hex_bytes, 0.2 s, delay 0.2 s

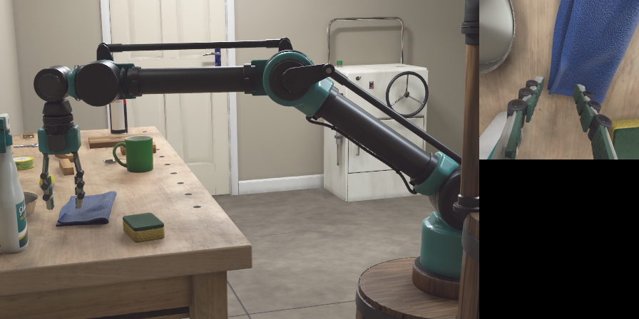R -393 409 1500, 0 100 0, 100 0 9, 49. Camera 1343, 0 21 98, 100 2 0

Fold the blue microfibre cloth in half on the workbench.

7E68A162D8027FB800353
